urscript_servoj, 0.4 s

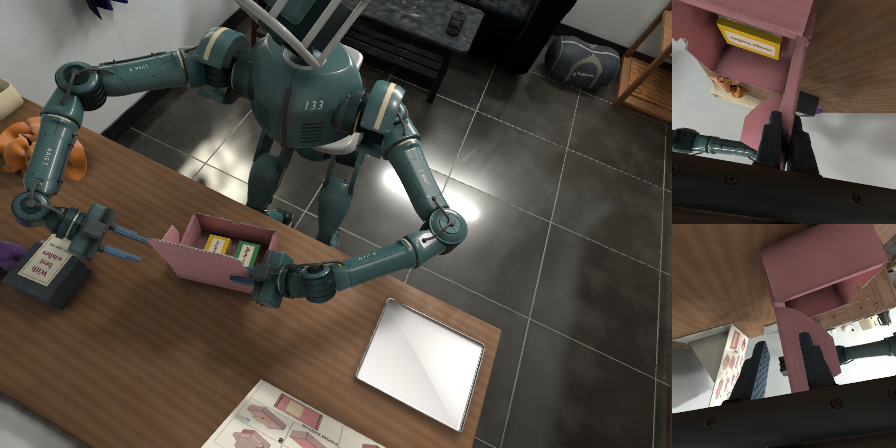R joints 99 45 -110 66 -17 78 -87, 534 -185 145, -16 85 -50, -99 -11 12, 32. L joints 84 44 -85 93 -47 48 -51, 509 41 145, 5 -86 -50, 99 11 -10, 8. Torso joints 254. Base. Camera 770 269 974, -49 -7 -87, -33 94 11
servoj([1.7237, 0.7928, -1.9251, 1.1473, -0.2964, 1.3659, -1.5255]) # right
rq_move(180) # right
servoj([1.4690, 0.7727, -1.4899, 1.6178, -0.8263, 0.8384, -0.8870]) # left
rq_move(238) # left
set_torso([0.254])
set_base([0.000, 0.000, 0.0000])

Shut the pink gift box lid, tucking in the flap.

servoj([1.8991, 0.7283, -1.9319, 1.1124, -0.4374, 1.4271, -1.4212]) # right
rq_move(185) # right
servoj([1.4813, 0.8306, -1.5143, 1.7581, -0.9591, 0.7071, -0.8993]) # left
rq_move(255) # left
set_base([0.000, 0.000, -0.0002])
